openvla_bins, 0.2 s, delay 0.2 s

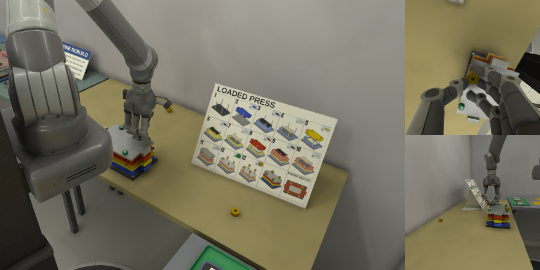R -214 -10 1149, -11 80 59, -30 54 -78, 14, tips 0 -19 174, 30 12 178, 0 18 178, -30 -3 172. Base. Camera 794, 7 -81 -58

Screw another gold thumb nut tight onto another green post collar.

128 128 128 128 128 128 1 128 117 134 128 136 132 128 136 131 128 128 127 128 128 128
